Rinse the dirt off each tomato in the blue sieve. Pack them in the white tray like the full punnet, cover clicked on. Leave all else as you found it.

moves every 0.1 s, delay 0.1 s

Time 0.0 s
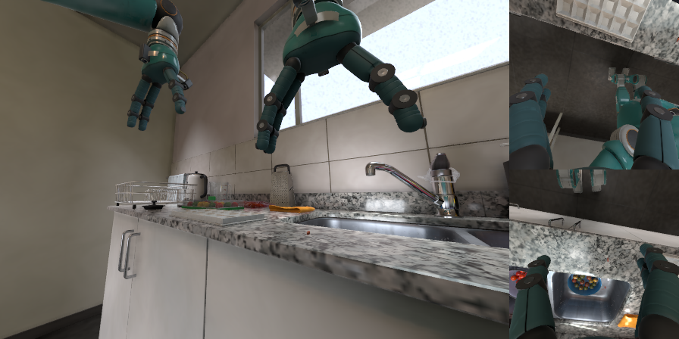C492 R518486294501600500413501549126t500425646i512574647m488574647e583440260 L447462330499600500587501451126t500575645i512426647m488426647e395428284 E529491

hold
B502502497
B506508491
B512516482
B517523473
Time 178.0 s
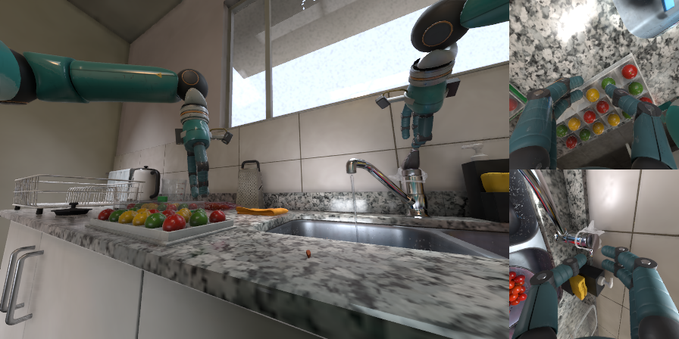C491 R600465353540557572528418549021t500480645i512519647m488519647e611444245 L477496341515599506547498412031t500524646i512477647m488476647e400448316 E529491

L549501494501483494500
L549500495501482494500
L549500496501482494500
L548501496501483493500e537487513
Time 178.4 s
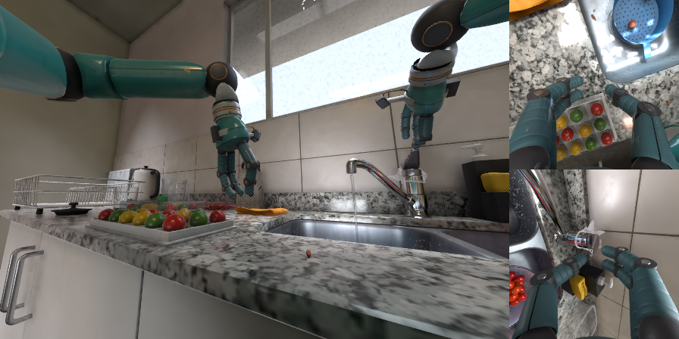C491 R600465353540557572528418549021t500480645i512519647m488519647e611444246 L498496339521597513568495427031t500524646i512477647m488476647e415443324 E529491

L547505497501483493500
L546508499501484494500
L546515502500489496500
L547521504
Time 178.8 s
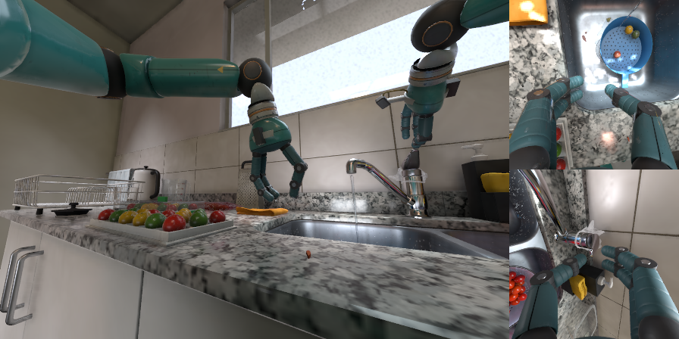C491 R600465353540557572528418549021t500480645i512519647m488519647e611444246 L519499339525595519582489444031t500525646i512477647m488476647e433440329 E529491

L545527507e547506510
L543531508e544509508
L541532509e544512506
L541534510
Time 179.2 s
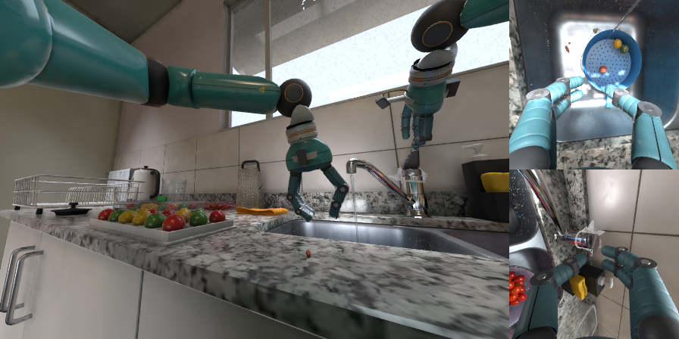C491 R600465353540557572528418549021t500480645i512519647m488519647e611444245 L536509341525595519584489446031t500525646i512477647m488476647e448442332 E529491

L541533510
L541533510
L540532509
L537530509
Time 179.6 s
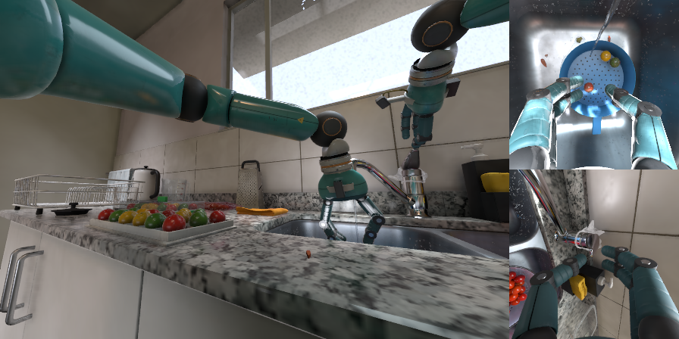C491 R600465353540557572528418549021t500480645i512519647m488519647e611444245 L554523345525595519584489446031t500525646i512477647m488476647e467451334 E529491

L530524507
L522517505
L511509503
hold
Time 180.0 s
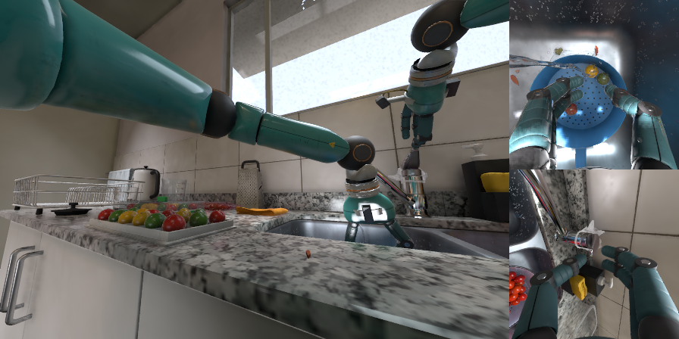C491 R600465353540557572528418549021t500480645i512519647m488519647e611444245 L568534348525595519583489446031t500525646i512477647m488476647e481461331 E529491

hold
hold
hold
hold
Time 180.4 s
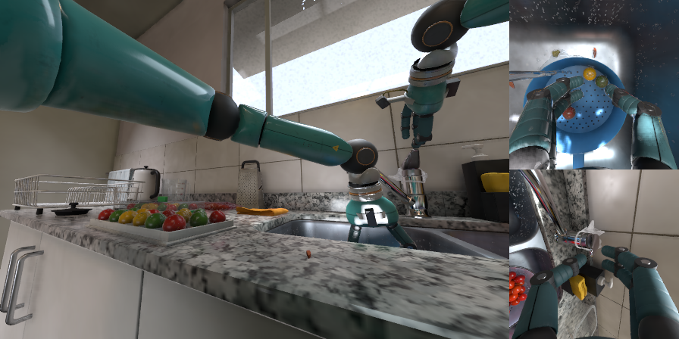C491 R600465353540557572528418549021t500480645i512519647m488519647e611444245 L568535349526595519583488446031t500525646i512477647m488476647e481461332 E529491

L503506506
L506513512
L505520512
L504522508
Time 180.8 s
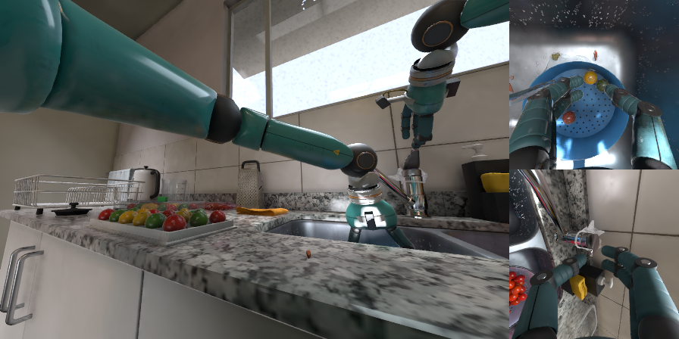C491 R600465353540557572528418549021t500480645i512519647m488519647e612444246 L569537351525595519584488446031t500525646i512477647m488476647e483463331 E529491

L502520504
L501516501
L500514500
L500511500t500496500i500504500m500505500
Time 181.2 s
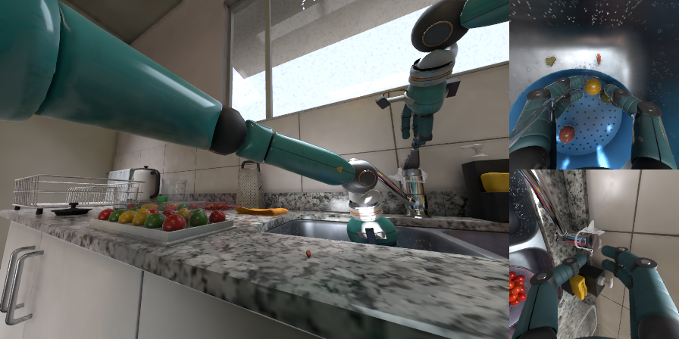C491 R600465353540557572528418549021t500480645i512519647m488519647e611444245 L570546353525595519584489446031t500524645i512477647m488476647e485470331 E529491

L500508500t500495500i500505500m500506500
L500505500t500495500m500506500
Lt500498500i500501500m500502500
Lt500495498i500504499m500505498
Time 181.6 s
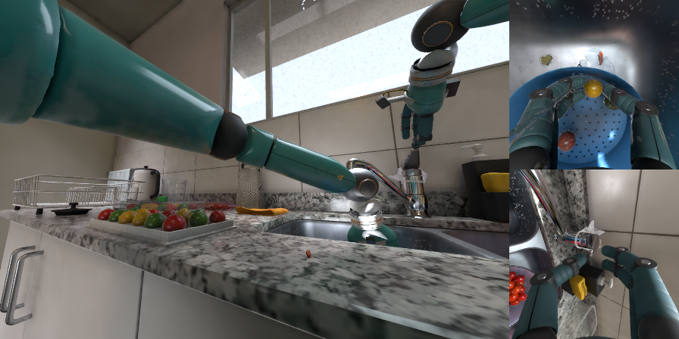C491 R600465353540557572528418549021t500480645i512519647m488519647e611444245 L570549353526595519583489446023t500521646i512481647m488480647e485471331 E529491

Lt500492498i500506499m500506498
hold
Lt500493498
Lm500506499
